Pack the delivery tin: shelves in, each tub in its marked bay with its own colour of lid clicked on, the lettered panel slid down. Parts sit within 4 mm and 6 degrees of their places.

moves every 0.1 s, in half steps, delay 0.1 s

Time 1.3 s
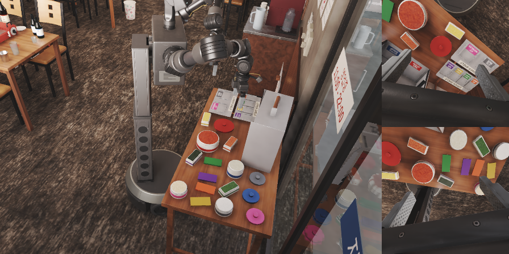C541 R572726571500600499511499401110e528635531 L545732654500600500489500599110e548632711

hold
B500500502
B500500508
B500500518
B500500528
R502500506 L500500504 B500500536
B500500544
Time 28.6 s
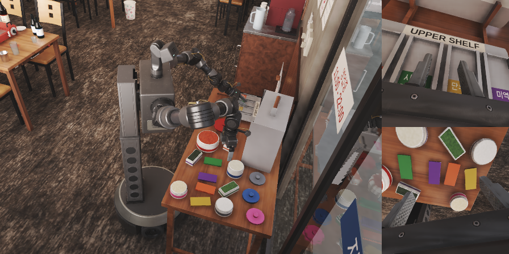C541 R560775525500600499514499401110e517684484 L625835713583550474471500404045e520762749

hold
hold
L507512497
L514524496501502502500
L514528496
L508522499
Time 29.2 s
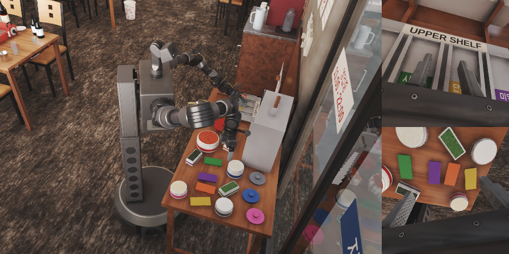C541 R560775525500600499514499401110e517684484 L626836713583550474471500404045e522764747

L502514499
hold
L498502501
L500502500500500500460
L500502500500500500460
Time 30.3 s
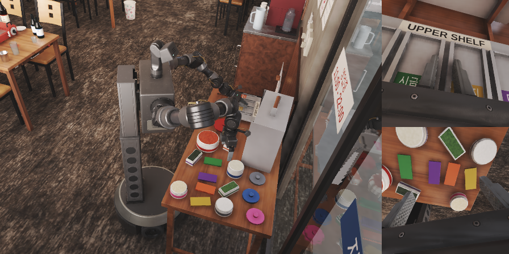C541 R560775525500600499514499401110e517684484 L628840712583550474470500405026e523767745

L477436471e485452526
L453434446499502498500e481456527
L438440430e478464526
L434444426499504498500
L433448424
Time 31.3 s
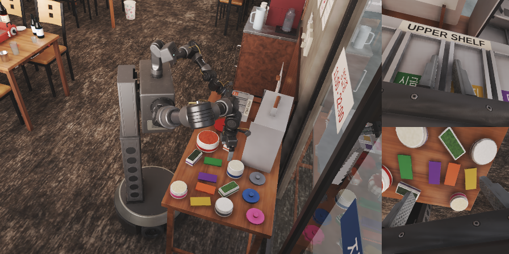C541 R560775525500600499514499401110e517684484 L604817686582551472468500405026e515752754

L462448410497504499500
L469446405499504498500
L481446402499504498500
L487446401500504500500e579438424
L493446399500504500500e583420403
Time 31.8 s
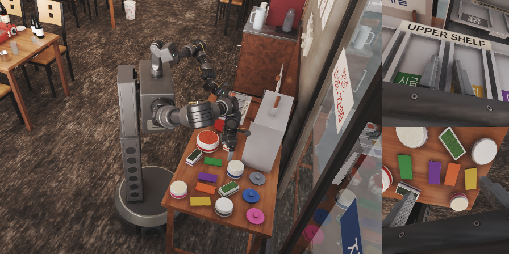C541 R560775525500600499514499401110e517684484 L592803661581550470466500406026e527744745

L495446396499504498500e581408384
L495448396499504498500e571402369
L495446396e557404357
L494446398500502500500e541412355
L496450406500502500500e524428371
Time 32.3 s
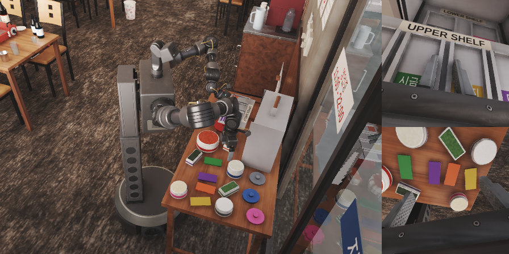C541 R560775525500600499514499401110e517684485 L591790635580550468463500407026e546721714

L496466439e509454418
L497488477499502498500e502484469
hold
hold
hold
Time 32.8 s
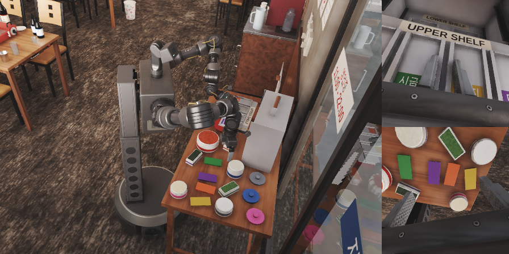C541 R560775525500600499514499401110e517684484 L590784622580551467462500408026e549711696

L497496499
L496496500501500497500
L495494504500500496500
L505494502
L524496494
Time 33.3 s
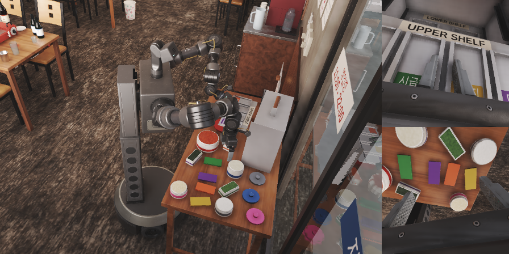C541 R560775525500600499514499401110e517684484 L590783622580550467462501408026e548711696

L538498486
L544498482
L541500483
L531506487
L526508489
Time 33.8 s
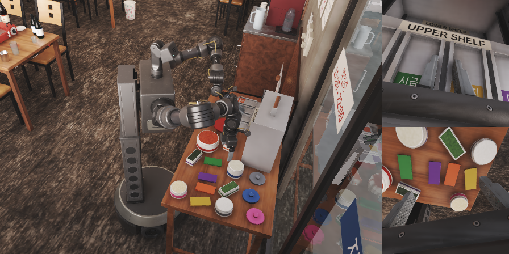C541 R560775525500600499514499401110e517684484 L599784619580550467462501408026e550715698

L530504488
L528498488
hold
L502496499
hold
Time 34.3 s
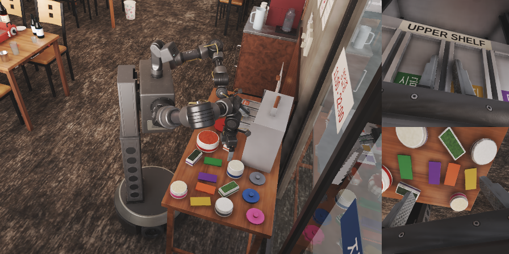C541 R560775525500600499514499401110e517684484 L605785616580550467462500408026e551719697

hold
hold
hold
L498496501
L496496502
hold
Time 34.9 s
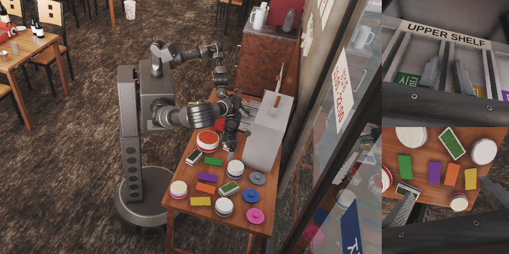C541 R560775525500600499514499401110e517684484 L605785616580550467462501408026e551719697

hold
hold
L527498487e505504485
L556498474e508508473
L574498469
L572496470
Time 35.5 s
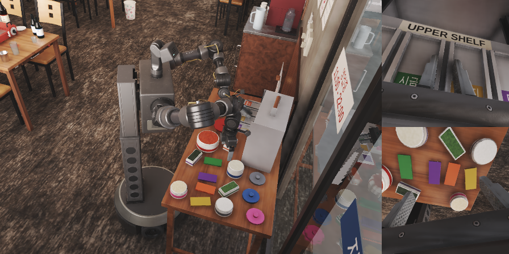C541 R560775525500600499514499401110e517684484 L611785614580549467461501408026e551719694

L572498470
L570498471
L566498472
L561498475
L544498482
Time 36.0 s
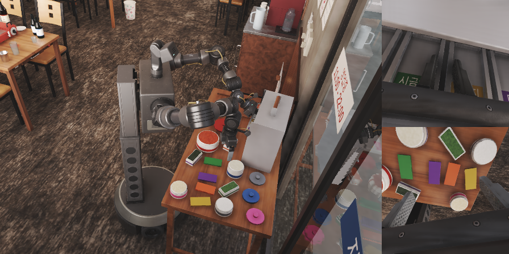C541 R560775525500600499514499401110e517684484 L629785606580549467461501408026e554724685

L531498487
L515498494
L506500498500500500512
hold
L500500500
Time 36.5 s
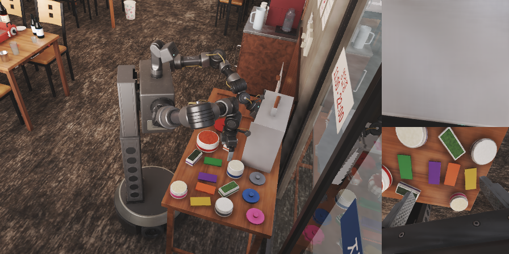C541 R560775525500600499514499401110e517684484 L636785603580549467462501408026e555727679

hold
L494500502
L470492512e496480517
L443484524
L417484535
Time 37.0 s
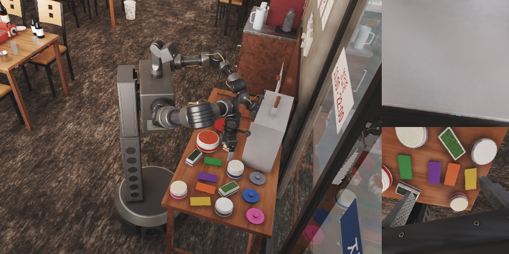C541 R560775525500600500514499401110e517684484 L634784604580549467462501408038e554725681

L401488539
L394492542
L401496539e485468541
L437498526e490476522
Le498494505
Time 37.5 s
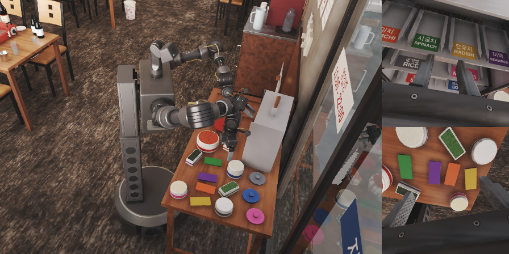C541 R560775525500600499514499401110e517684484 L613782613580549467462500408038e551717694

L498502501
hold
hold
hold
L489522537508508508508
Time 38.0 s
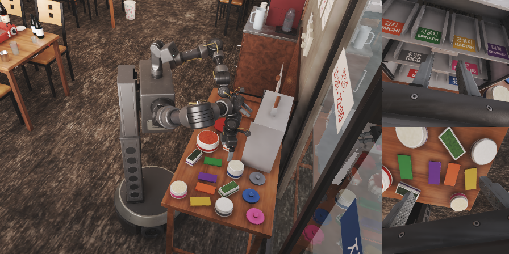C541 R560775525500600499514499401110e517684484 L608782615580549467462501408038e551716695

L480548571514516518500
L473560591516522522500
L466558590513524521500
L459558584510524518500e463522593
L454560576509526516500
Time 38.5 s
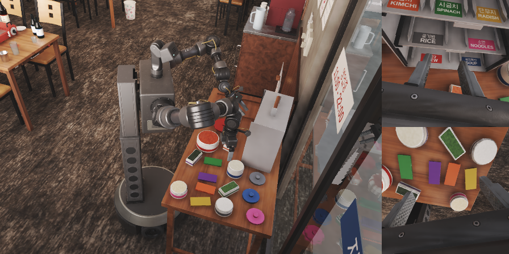C541 R560775525500600499514499401110e517684484 L603792631568563462449504414046e546720714

L452564566505526513500
L450570562502524510500
L447574561500524506500
L444574558500524504500
L444570554499524503500
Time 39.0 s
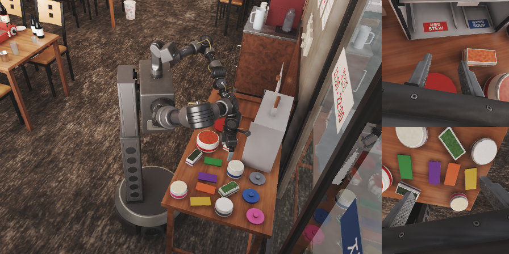C541 R560775525500600500514500401110e517684484 L590810649552571452431501428046e535731735

L447570548498522501500e454550552
L458570535497518499500
L472572520497512499500e476558521
L491572504500506500500e491568504
L505564491
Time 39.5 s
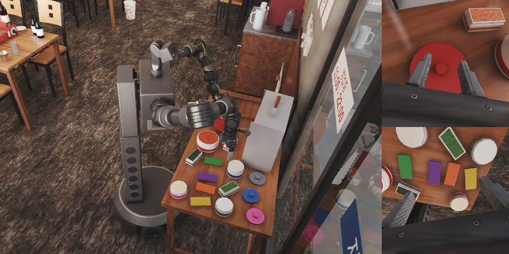C541 R560775525500600499514499401110e517684484 L579828659542570443420500441046e525746747

L506542489500502500500
hold
hold
hold
L504512498
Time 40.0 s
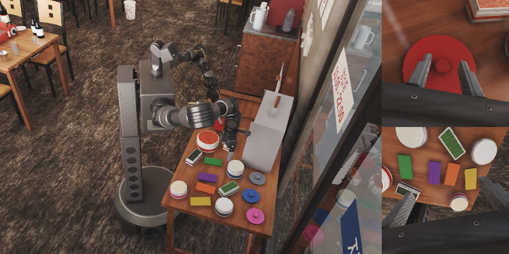C541 R560775525500600499514499401110e517684484 L579837658542570442419500442046e526754745

L507526497501498502500
L506532498
L502524499
L498512501
hold
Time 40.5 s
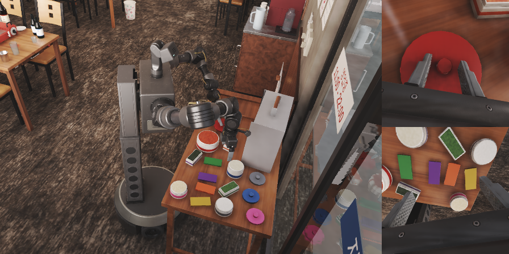C541 R560775525500600499514499401110e517684484 L580842658541571443419500441046e527757744

hold
L500502500500500500460
L500502500500500500460
L500502500500500500460
L500502500501500502470
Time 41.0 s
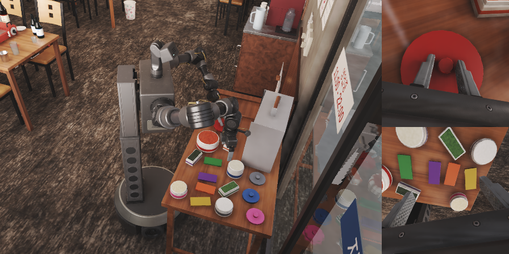C541 R560775525500600499514499401110e517684484 L580843658542570443419500441030e527758744

hold
hold
L500502500500500500500
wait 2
L498480496
L496456486
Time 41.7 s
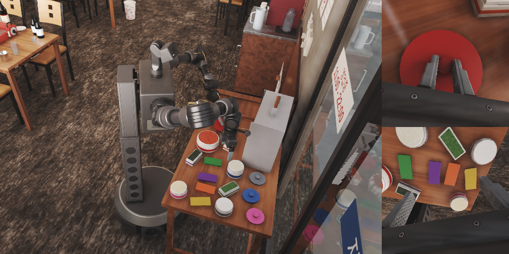C541 R560775525500600499514499401110e517684484 L580843658541571443419500441024e527758744

L492436464
L482430442
L477432429e536454468
L477436425
L476444421
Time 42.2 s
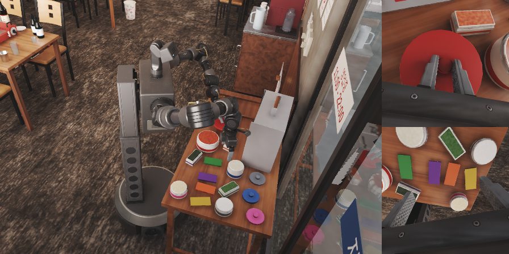C541 R560775525500600499514499401110e517684484 L576827646542571443419500441024e531749741

L473452416
L472460412
L473468414
L483482444
hold
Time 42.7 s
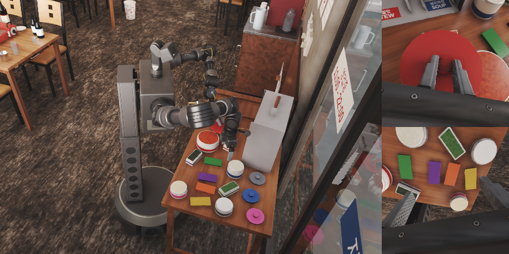C541 R560775525500600499514499401110e517684484 L569816624541571443419500441024e543741725

hold
L500500504
hold
hold
L499500498
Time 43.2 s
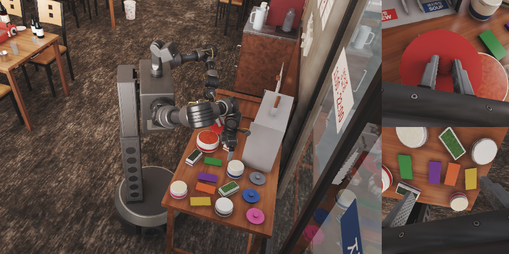C541 R560775525500600499514499401110e517684484 L569816623541571443419500441024e545740722

L499500498
L500500500
hold
hold
hold
L463512474497500503500e514508477
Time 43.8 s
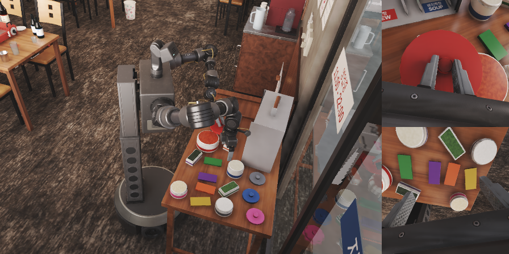C541 R560775525500600499514499401110e517684484 L569816623541571443419500441024e545740722

L426522448494500507500
L407528433493502509500
L415526438494502507500
L442526459496502506500
L471526482
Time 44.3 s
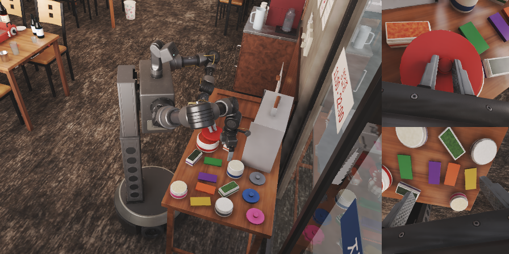C541 R560775525500600499514499401110e517684484 L553821612537570440419493442024e549747711

L488516492
L488508492499500498500
L491502493502500495500
L493506494506500493500
L494510496506500493500
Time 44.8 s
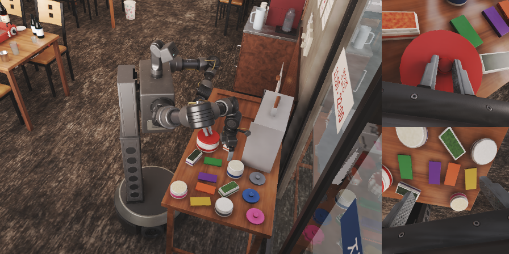C541 R560775525500600499514499401110e517684484 L548825609538570440419494442024e550753707

L495514498506500493500e506506478
L497512499e502506488
hold
L498502501500500500500
hold
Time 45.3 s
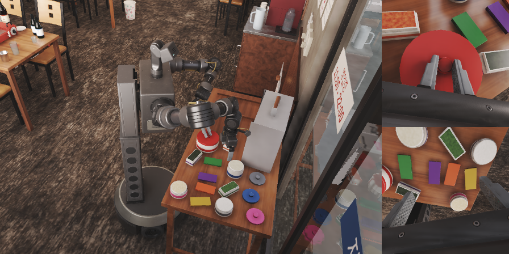C541 R560775525500600499514499401110e517684484 L547827608541571442419500442024e552754702

hold
L498512501
L498522501
L498532501
L498540501
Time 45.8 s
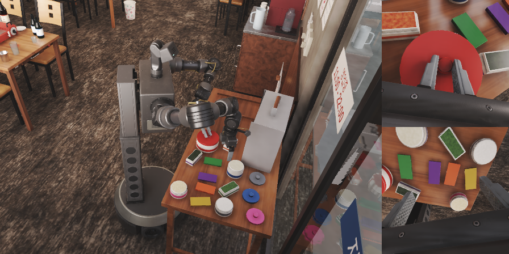C541 R560775525500600499514499401110e517684484 L547827608542569442419500441024e551756704

L497540499
hold
hold
L497520499
L497506499
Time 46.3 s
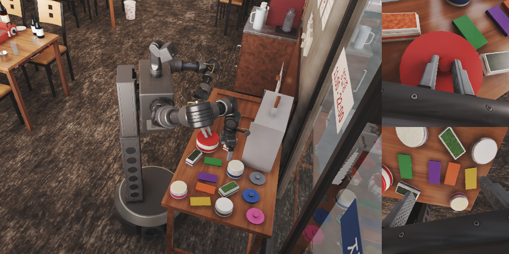C541 R560775525500600499514499401110e518684484 L548827608544567441420500441024e549760707

L497502499
L497500499503502503522
hold
hold
hold
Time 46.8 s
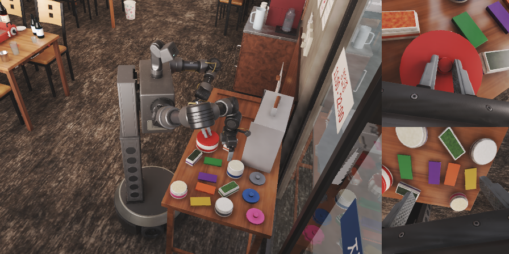C541 R560775525500600499514499401110e517684484 L547827608541570442419500442032e551755703

hold
L503502501
L503498501
L501484502
L500470500497500499497
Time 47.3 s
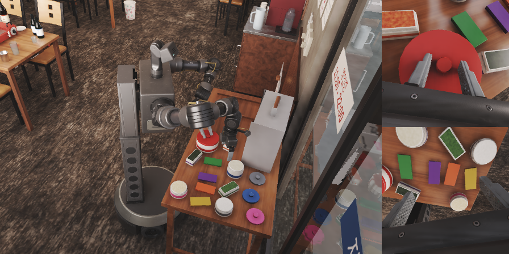C541 R560775525500600499514499401110e517684484 L547827608541571442419500442046e551755703

L498470496491502495500
L497478499483506490500
L498490501474508485500e424638610
L500496506471508482500e393666612
L501500508467510479500
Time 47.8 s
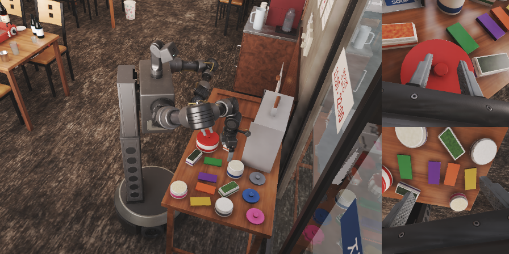C541 R560775525500600500514500401110e517684484 L547821607543562434416498445043e545765715

L500500506466510480500e384624570
L502500504465508478500
L502498504465508478500
L499500507465510478500
L497500508467510479500
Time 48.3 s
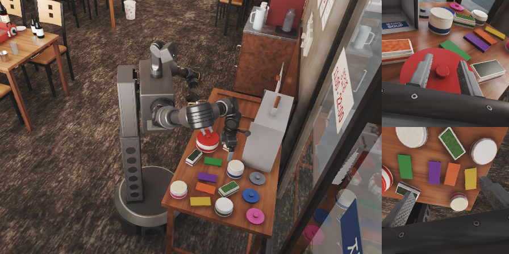C541 R560775525500600500514500401110e517684484 L547821609544532416412498453043e519794731

L498500505479506485500
L499500503
L500500500497500499500
hold
hold
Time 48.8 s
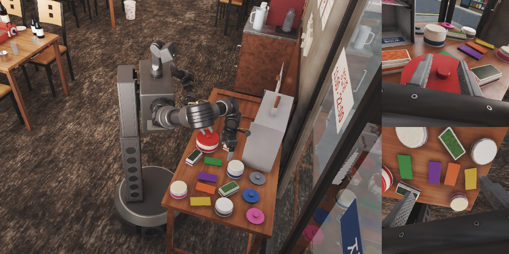C541 R560775525500600499514499401110e517684484 L547821610543514411410501457043e512799734

L501514493
L503526486
L503528486e504512483
L503522492
L501512497
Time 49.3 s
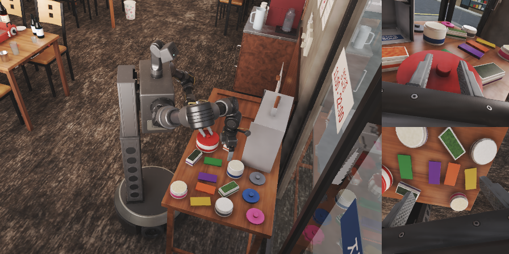C541 R560775525500600499514499401110e517684484 L547825608543514411410500457043e512801731

hold
hold
L500500500501500502460
L500500500501500502460
L500500500500500500460
